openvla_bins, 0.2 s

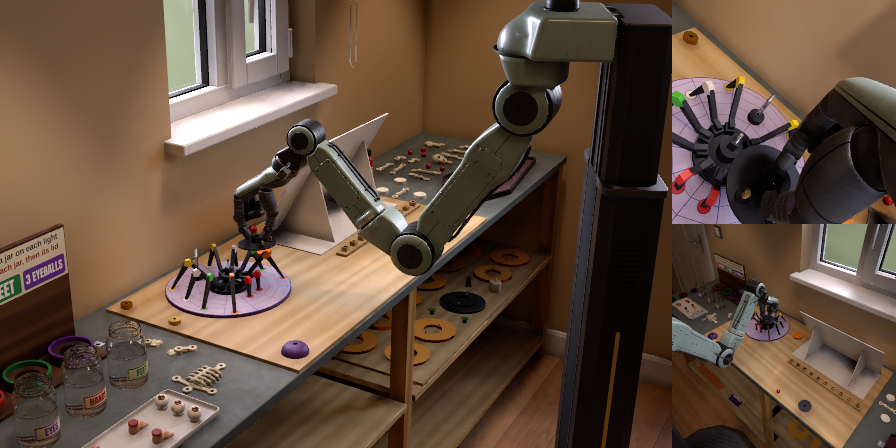R -182 21 2200, 2 95 32, -93 -10 36, 12, tips 19 35 148, 21 78 150, 8 54 76, -13 51 67. Base. Camera 979, 1 -93 -37

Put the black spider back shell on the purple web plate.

97 137 118 126 128 127 0 128 128 128 128 128 128 128 128 128 128 128 128 128 128 128
